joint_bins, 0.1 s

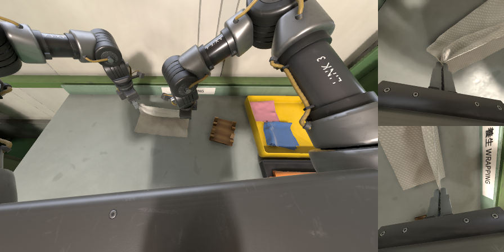R joints 108 -4 -118 109 -68 -12 -61, 504 -32 119, 38 -7 -92, 91 -13 39, 2. L joints 105 24 -121 90 -65 14 -82, 571 224 112, 0 0 -100, -84 -54 0, 2. Torso joints 721. Base. Head -5 58. Camera 119 -6 602, 53 -5 -85, -9 -100 0

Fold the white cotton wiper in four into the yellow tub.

128 132 128 120 130 134 116 1 127 123 127 117 128 133 122 1 128 128 128 128 128 128
